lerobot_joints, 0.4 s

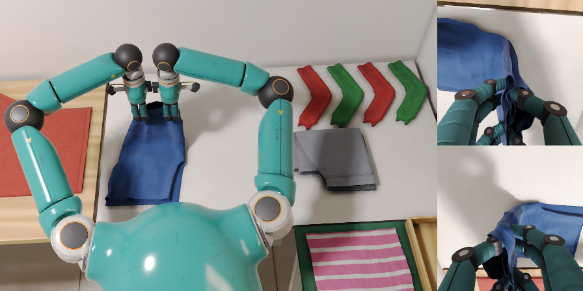R joints 135 47 -67 91 103 -103 -99, 516 -22 151, 5 2 -100, -100 9 -4, 0, tips 0 -7 142, 12 7 144, -12 7 145. L joints 143 55 -82 92 -69 94 64, 528 62 152, 4 -3 -100, 100 -9 5, 0, tips 0 6 143, 12 -8 145, -12 -8 145. Torso joints 266. Base. Camera -528 -51 1377, 59 -6 -80, -13 -99 -2
{"right_j1.pos": 135.1, "right_j2.pos": 47.0, "right_j3.pos": -66.9, "right_j4.pos": 90.5, "right_j5.pos": 103.1, "right_j6.pos": -102.8, "right_j7.pos": -98.8, "right_grip.pos": 0, "right_thumb_x.pos": 0.0, "right_thumb_y.pos": -7.1, "right_thumb_z.pos": 142.3, "right_index_x.pos": 11.5, "right_index_y.pos": 6.6, "right_index_z.pos": 144.1, "right_middle_x.pos": -11.5, "right_middle_y.pos": 7.4, "right_middle_z.pos": 144.5, "left_j1.pos": 143.3, "left_j2.pos": 55.4, "left_j3.pos": -81.5, "left_j4.pos": 92.5, "left_j5.pos": -69.0, "left_j6.pos": 93.6, "left_j7.pos": 64.2, "left_grip.pos": 0, "left_thumb_x.pos": 0.0, "left_thumb_y.pos": 5.9, "left_thumb_z.pos": 142.6, "left_index_x.pos": 11.5, "left_index_y.pos": -8.4, "left_index_z.pos": 145.3, "left_middle_x.pos": -11.5, "left_middle_y.pos": -8.3, "left_middle_z.pos": 145.0, "t1.pos": 266.0, "forward.pos": 0.0, "left.pos": 0.0, "turn_left.pos": 0.0}

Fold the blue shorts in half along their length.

{"right_j1.pos": 135.3, "right_j2.pos": 47.1, "right_j3.pos": -66.8, "right_j4.pos": 91.1, "right_j5.pos": 103.2, "right_j6.pos": -102.8, "right_j7.pos": -98.3, "right_grip.pos": 0, "right_thumb_x.pos": 0.0, "right_thumb_y.pos": 9.2, "right_thumb_z.pos": 133.2, "right_index_x.pos": 11.5, "right_index_y.pos": -5.7, "right_index_z.pos": 138.2, "right_middle_x.pos": -11.5, "right_middle_y.pos": -6.0, "right_middle_z.pos": 138.4, "left_j1.pos": 143.5, "left_j2.pos": 55.7, "left_j3.pos": -81.4, "left_j4.pos": 93.1, "left_j5.pos": -68.9, "left_j6.pos": 93.6, "left_j7.pos": 64.7, "left_grip.pos": 0, "left_thumb_x.pos": 0.0, "left_thumb_y.pos": -10.9, "left_thumb_z.pos": 133.4, "left_index_x.pos": 11.5, "left_index_y.pos": 6.4, "left_index_z.pos": 138.8, "left_middle_x.pos": -11.5, "left_middle_y.pos": 6.6, "left_middle_z.pos": 137.9, "t1.pos": 266.1, "forward.pos": -36.0, "left.pos": 3.0, "turn_left.pos": 0.0}
